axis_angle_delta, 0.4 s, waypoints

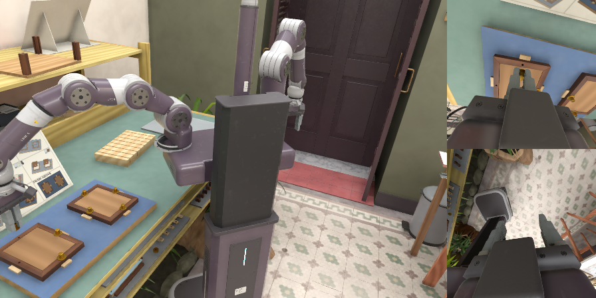R 223 -401 173, 1 -1 -100, -1 -100 1, 71. L -42 693 96, 0 -1 -100, 71 -71 1, 11. Base. Camera -972 449 786, 81 -36 -46, -37 -93 6

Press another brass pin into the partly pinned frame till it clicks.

right position: 0.0 0.0 0.0
left position: 0.4 0.0 -1.7; rotation: 0.40 -0.92 0.00 0.5; gripper: 0.0
